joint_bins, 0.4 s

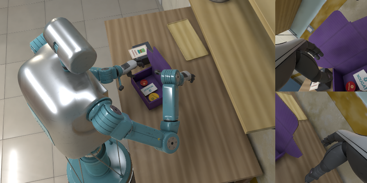R joints 39 33 -30 119 27 -98 39, 493 -212 265, 0 0 -100, 100 0 0, 96, tips 15 -12 123, 21 106 124, 4 106 125. L joints 16 15 -60 124 -41 -83 59, 415 42 203, 50 1 -87, -87 -1 -50, 57, tips 15 -10 125, 21 -83 125, 4 -83 125. Torso joints 375. Base. Camera -167 -733 1543, 31 43 -85, 77 -64 -3

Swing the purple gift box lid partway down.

128 128 128 128 128 128 128 255 128 128 128 128 128 128 128 128 128 128 128 128 128 128 128 128 153 128 128 128 128 128 128 128 128 128 128 129 117 135
